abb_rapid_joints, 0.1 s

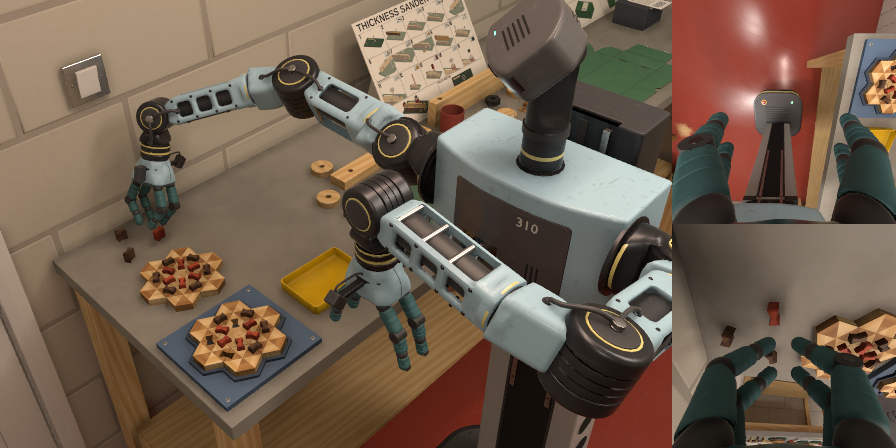R joints 48 100 -73 55 -50 66 19, 319 -722 73, 34 11 -94, -29 96 1, 15, tips 19 -16 131, 19 15 131, -19 15 131, -19 -16 131. L joints 105 9 -80 100 -73 99 4, 345 -51 245, 0 0 -100, 0 -100 0, 112, tips 19 66 131, 19 -66 131, -19 -66 131, -19 66 131. Torso joints 684. Base. Camera 880 444 1001, -54 -58 -61, -71 70 -3
T_ROB_R: MoveAbsJ [48.0,100.4,-72.8,55.4,-49.5,66.4,19.5], vmax, fine, tool0;
T_ROB_R: g_MoveTo 15.2;
T_ROB_R: Set_thumb [18.6,-16.0,130.7];
T_ROB_R: Set_index [18.6,15.4,130.6];
T_ROB_R: Set_middle [-18.6,15.5,130.7];
T_ROB_R: Set_ring [-18.6,-15.7,130.6];
T_ROB_L: MoveAbsJ [104.9,9.0,-79.9,99.9,-73.2,99.3,3.5], vmax, fine, tool0;
T_ROB_L: g_MoveTo 111.7;
T_ROB_L: Set_thumb [18.6,66.1,131.0];
T_ROB_L: Set_index [18.6,-66.1,131.0];
T_ROB_L: Set_middle [-18.6,-66.1,131.0];
T_ROB_L: Set_ring [-18.6,66.2,131.0];
Set_torso [684.4];
Set_base [0.0,0.0,0.0];

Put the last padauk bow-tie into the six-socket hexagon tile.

T_ROB_R: MoveAbsJ [47.7,96.7,-74.1,48.5,-47.7,67.0,14.6], vmax, fine, tool0;
T_ROB_R: g_MoveTo 15.3;
T_ROB_R: Set_thumb [18.6,-15.3,130.7];
T_ROB_R: Set_index [18.6,15.5,130.5];
T_ROB_R: Set_middle [-18.6,15.8,130.8];
T_ROB_R: Set_ring [-18.6,-15.9,130.7];
T_ROB_L: MoveAbsJ [104.9,9.1,-79.9,99.9,-73.1,99.3,3.5], vmax, fine, tool0;
